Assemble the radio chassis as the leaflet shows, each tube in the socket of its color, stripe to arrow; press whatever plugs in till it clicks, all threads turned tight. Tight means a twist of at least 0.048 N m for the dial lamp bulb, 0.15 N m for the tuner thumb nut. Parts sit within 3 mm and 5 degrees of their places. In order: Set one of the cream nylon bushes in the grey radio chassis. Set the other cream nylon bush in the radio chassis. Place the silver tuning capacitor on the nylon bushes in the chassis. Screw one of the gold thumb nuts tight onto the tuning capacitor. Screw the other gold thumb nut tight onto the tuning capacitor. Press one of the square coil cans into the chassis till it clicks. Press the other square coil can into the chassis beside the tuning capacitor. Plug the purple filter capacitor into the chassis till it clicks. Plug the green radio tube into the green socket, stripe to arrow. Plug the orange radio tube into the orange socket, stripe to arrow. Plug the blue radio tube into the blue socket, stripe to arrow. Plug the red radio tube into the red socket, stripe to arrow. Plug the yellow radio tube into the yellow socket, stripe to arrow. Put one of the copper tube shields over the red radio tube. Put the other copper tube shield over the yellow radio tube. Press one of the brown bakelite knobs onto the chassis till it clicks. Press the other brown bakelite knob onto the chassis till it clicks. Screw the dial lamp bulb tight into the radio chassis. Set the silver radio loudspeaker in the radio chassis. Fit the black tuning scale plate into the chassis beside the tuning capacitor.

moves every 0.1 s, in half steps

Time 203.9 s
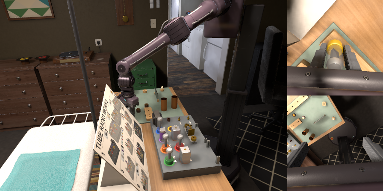C527 R515509559500600500538500593110e586445594 L472642460500600500427500569031e532529447

L503498500498500501466
hold
L503494500
L503476500
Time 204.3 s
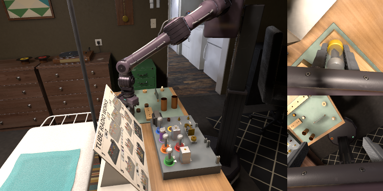C527 R515509559500600500538500593110e586445594 L472641460500600499427501569029e532529447

L504450502
L508422501
L519404499
L544402496
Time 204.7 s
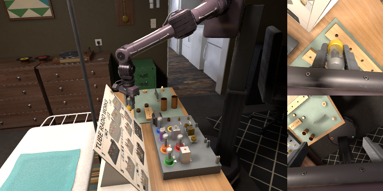C527 R515509559500600500538500593110e586445594 L475624460500600499427500569029e536521440

L572412491502500499500
L595436479
L612458467
L615478455
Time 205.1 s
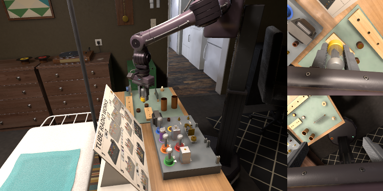C527 R515509559500600500538500593110e586445594 L496611454499600500427500569029e553510426

L610490444e584452462
L601494431500502500500e588456472
L592494422
L582504415
